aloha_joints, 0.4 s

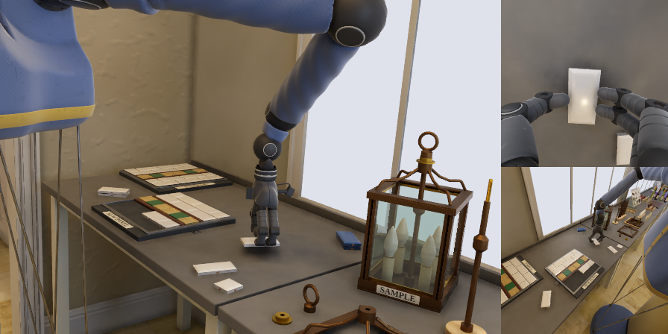R joints 81 71 -121 118 -55 -20 -95, 484 -468 30, 0 1 -100, -69 -72 0, 42, tips 0 -35 159, 15 29 160, -15 29 160. Torso joints 855. Base. Camera -726 -1179 553, 83 52 -22, 54 -84 6
[1.407, 1.246, -2.108, 2.065, -0.958, -0.357, -1.654, 0.27, 0.000, -0.035, 0.159, 0.015, 0.029, 0.160, -0.015, 0.029, 0.160, 0.855, 0.000, 0.000, 0.000]

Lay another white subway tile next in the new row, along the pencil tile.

[1.434, 1.186, -2.092, 2.156, -1.009, -0.393, -1.303, 0.18, 0.000, -0.028, 0.157, 0.015, 0.024, 0.157, -0.015, 0.023, 0.157, 0.856, 0.000, 0.000, 0.000]
